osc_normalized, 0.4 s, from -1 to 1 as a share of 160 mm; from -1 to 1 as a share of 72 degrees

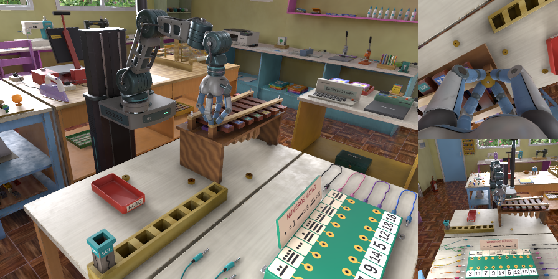R 607 -72 255, 1 0 -100, -95 -30 -1, 22, tips 0 -19 157, 19 0 158, 0 22 157, -21 0 158. Base. Camera 1201 -846 642, -56 71 -44, 77 64 5

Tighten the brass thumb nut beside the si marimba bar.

[-0.001, 0.002, -0.003, 0.001, 0.006, 0.503, 0.55, 0.000, -0.086, 0.009, 0.087, -0.006, 0.009, 0.000, 0.079, 0.008, -0.090, -0.006, 0.010, 0.000, 0.000, 0.000]
